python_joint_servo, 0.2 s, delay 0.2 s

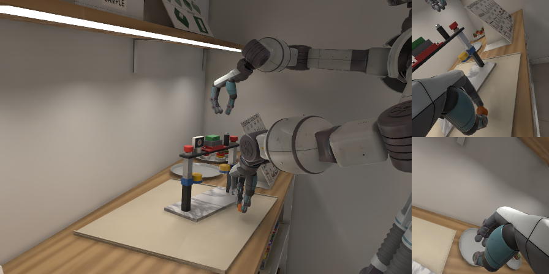R joints 103 32 -90 110 54 -95 96, 689 -23 1142, 0 0 -100, 94 -33 0, 21, tips 21 37 153, 34 79 154, 9 79 155. L joints 43 71 -55 116 73 -41 -15, 530 288 879, 1 0 -100, -61 79 0, 8, tips 21 -38 153, 24 -76 155, 9 -55 80. Torso joints 546. Base. Camera 303 1468 1327, 28 -94 -19, -95 -30 5
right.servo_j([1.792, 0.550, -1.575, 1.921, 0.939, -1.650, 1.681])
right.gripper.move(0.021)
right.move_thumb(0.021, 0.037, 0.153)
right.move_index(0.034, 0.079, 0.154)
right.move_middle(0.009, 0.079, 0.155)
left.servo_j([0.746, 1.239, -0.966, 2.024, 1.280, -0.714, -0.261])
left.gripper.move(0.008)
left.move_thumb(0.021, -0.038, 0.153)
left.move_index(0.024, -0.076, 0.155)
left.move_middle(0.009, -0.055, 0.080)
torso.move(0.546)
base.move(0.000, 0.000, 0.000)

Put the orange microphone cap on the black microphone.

right.gripper.move(0.022)
right.move_index(0.034, 0.080, 0.154)
left.servo_j([0.780, 1.268, -0.935, 2.069, 1.316, -0.764, -0.240])
left.gripper.move(0.000)
left.move_thumb(0.022, -0.046, 0.150)
left.move_index(0.025, -0.068, 0.153)
left.move_middle(0.009, -0.056, 0.079)
